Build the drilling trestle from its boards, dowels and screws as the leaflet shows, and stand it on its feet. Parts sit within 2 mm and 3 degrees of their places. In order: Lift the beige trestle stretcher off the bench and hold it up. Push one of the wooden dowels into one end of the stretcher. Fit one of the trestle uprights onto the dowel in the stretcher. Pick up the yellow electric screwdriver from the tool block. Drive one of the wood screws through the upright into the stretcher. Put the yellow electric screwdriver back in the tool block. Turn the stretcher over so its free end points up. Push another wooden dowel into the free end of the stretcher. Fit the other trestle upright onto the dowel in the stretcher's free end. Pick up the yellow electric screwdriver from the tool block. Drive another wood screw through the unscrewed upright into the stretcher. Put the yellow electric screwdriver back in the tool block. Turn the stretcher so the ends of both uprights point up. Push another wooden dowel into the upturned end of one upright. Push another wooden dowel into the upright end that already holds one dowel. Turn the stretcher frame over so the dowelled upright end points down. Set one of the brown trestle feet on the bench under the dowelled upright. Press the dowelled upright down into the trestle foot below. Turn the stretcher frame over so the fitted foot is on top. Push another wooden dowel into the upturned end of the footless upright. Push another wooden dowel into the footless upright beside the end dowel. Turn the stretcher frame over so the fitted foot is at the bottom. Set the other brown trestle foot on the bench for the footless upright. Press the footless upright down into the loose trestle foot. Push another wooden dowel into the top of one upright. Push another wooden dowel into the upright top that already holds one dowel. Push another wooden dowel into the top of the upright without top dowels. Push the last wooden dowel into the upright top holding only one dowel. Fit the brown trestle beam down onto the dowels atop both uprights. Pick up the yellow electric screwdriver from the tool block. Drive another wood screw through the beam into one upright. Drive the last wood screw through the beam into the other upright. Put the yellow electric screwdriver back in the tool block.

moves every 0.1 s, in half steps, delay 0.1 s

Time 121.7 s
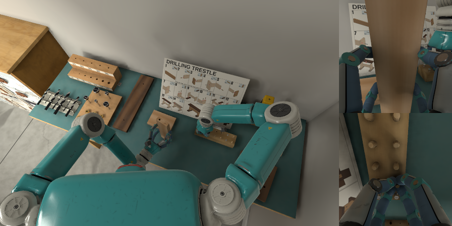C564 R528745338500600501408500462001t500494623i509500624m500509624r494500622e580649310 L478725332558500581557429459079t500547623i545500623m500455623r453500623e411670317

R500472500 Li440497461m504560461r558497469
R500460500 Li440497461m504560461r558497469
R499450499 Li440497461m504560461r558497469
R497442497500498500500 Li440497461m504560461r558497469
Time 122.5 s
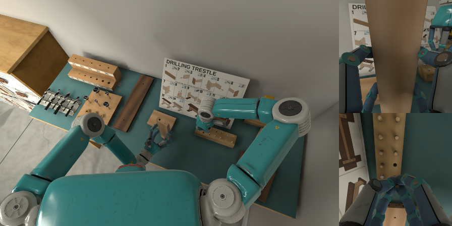C564 R525728338500600501412500453001t500494624i509500624m500509624r494500622e581639308 L478725331558500581557429459079t500547623i545500623m500455623r453500623e411670317

R470448497500470500500i474501482m502474482r519501486 Li440497461m505560461r557497469
R467432497500466500500t501516490i474501482m502474482r519501487e487462505 Li440497461m505560461r557497469
R466426496500464500500t501516490i474501482m502474482r519501487e485458505 Li440497461m505560461r557497469
R469426496499464499500t501516490i474501482m502474482r519501487e486462504 Li440497461m505560461r557497469
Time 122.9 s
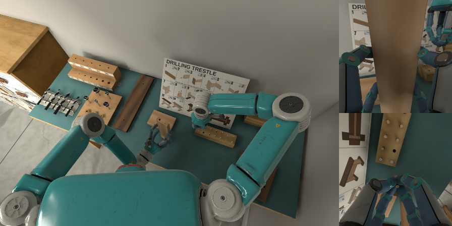C564 R519718338500600501424501436001t500494624i509500624m500509624r494500622e579634309 L479725331558500581557429459079t500547623i545500623m500455623r453500623e411670317

R467426494497464500500t501516490i474501482m502474482r519501487e482466505 Li440497461m505560461r557497469
R466428496499464501500t501516490i474501482m502474482r519501487 Li440497461m505560461r557497469
R466426496500464500500t501516490i474501482m502474482r519501487 Li440497461m505560461r557497470
R466428496500464500500t501516490i474501482m503474482r519501487 Li440497461m505560461r557497470
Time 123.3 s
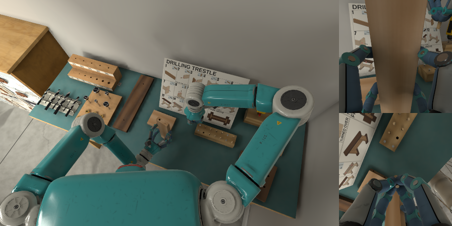C564 R512702337500600500444500417001t500494624i509500624m500509624r494500622e575626310 L478725331558500581557429459079t500547623i545500623m500455623r453500623e411670317

R462432498500464500500t501516490i474501482m503474482r519501487 Li440497461m505560461r557496470
R456440495500466500500t501516490i474501482m503474482r519501487 Li440497461m505560461r557496470
R444452493500466500500t501516490i474501482m503474482r519501487 Li440497461m505560461r557496470
R435464495500464500500t501516490i474501482m503474482r519501487 Li441497461m505560461r557496470
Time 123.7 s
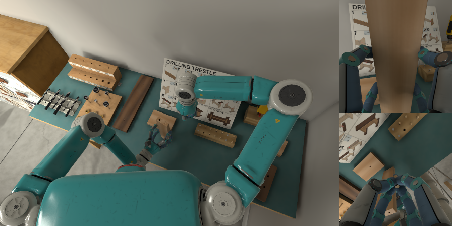C564 R502687336500600500472500404001t500494624i509500624m500509624r494500622e567619313 L478725331558500581557429459079t500547623i545500623m500455623r453500623e411670317

R429472495500464500500t501516490i474501482m503474482r519501487 Li441497461m505560461r557496470
R427476494499466501500t501516490i474501482m503474482r519502487e438490527 Li441497461m505560461r557496470
R429480492499466501500t501516490i474501482m503474482r519502488e439490523 Li441497461m505560461r557496470
R434486492500470500500t501516490i474502482m503474482r519502488 Li441497461m505560461r557496470
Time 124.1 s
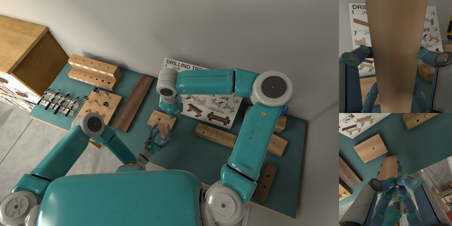C564 R486681335500600500499500400001t500494624i509500624m500509624r494500622e554617320 L478725332558500581557429459079t500547623i545500622m500455623r453500623e411670317

R450498495501476501500t501516490i474502481m503474481r519502487 Li441497461m505560461r557496470
R466508496501484501500t501516490i474502481m503474481r519502487 Li441497461m505560461r557496470
R484512497500492500500t501516490i474502481m503474481r519502487 Li441497461m505560461r557496470
R496510496t501516490i474502481m503474481r519502487 Li441497461m505560461r557496470
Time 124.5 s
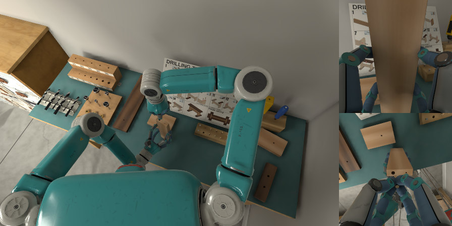C564 R476682335500600500515500401001t500494624i509500624m500509624r494500623e547618322 L478725332558500581557429459079t500547623i545500622m500455623r453500623e411670317

R500506497t501516490i474502481m503474481r519502487 Li441497461m505560461r557496470
Rt501516490i474502481m503474481r519502487 Li441497461m505560461r557496470
Rt501515490i474502481m504474481r519502487 Li441497461m505560461r557496470
Rt501515490i474502481m504474481r519502487 Li441497461m505560461r557496470
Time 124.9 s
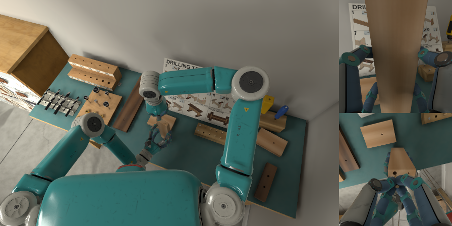C564 R476683335500600500515500401001t500494623i509500624m500509624r494500623e547619323 L478725331558500581557429459079t500547623i545500622m500455623r453500623e411670317

Rt501515490i474502481m504474481r518502487 L500498497i441497461m505560461r557496470
Rt501515490i474502481m504474481r518502487 L500502497i441497461m505560461r557496470
Rt501515490i473502481m504474481r518502487 L500506497i441497461m505560461r557496470e489514498
Rt501515491i473502481m504474481r518502488 L501508499i441497461m505560461r557496470e483520498
Rt501515491i473502481m504474481r518502488 L499508499i441497461m505560461r557496470e484522497
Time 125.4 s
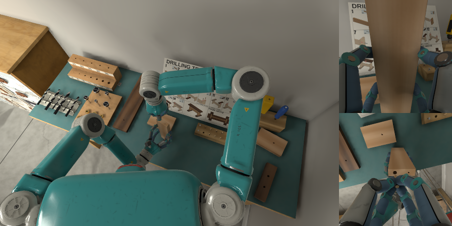C564 R476683335500600500515500401001t500494623i509500624m500509624r494500623e547619323 L479726331558500581557429459079t500547623i545500622m500455623r453500623e409672317

Rt501515491i473502481m504473481r518502488 L499508499i441497462m505560461r557496471e486518498
Rt501515491i473502481m504474481r518502488 L501496499i441497461m505560461r557496470e500500500
Rt502515490i473502480m504474481r518502488 L500496497i440497461m505560461r557496470e507492501
Rt502515490i473502480m504474481r518502488 Li441497462m505560462r556496471
